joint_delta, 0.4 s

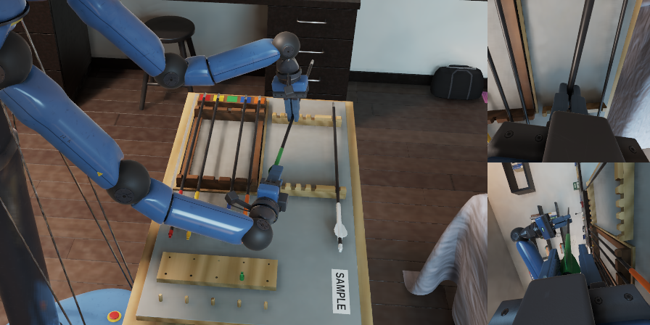R joints -4 30 39 95 -78 -22, 611 41 173, 16 99 0, 0 0 -100, 32. L joints 12 33 74 3 -99 70, 646 324 174, 15 -3 -99, 98 -15 15, 8. Torso joints 793. Base. Camera 626 -1285 1229, -6 79 -61, 100 9 1

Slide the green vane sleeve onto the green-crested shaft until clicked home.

R529486523488473511496 L499500502499500501492 B500500500
